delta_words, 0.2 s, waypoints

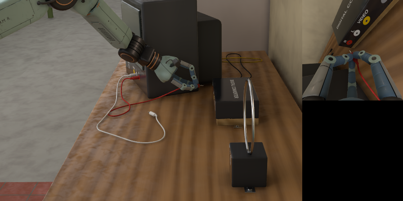R 120 500 1465, 82 57 8, -57 82 -7, 4, tips 0 -7 143, 11 3 145, -12 4 145. Base. Camera 569, -2 35 94, 100 6 0

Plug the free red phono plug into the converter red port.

R left 3 up 19 near 28 tipnear 3 cw 1 tipleft 5 close 4t500502499i489499495m510497496 B500500500
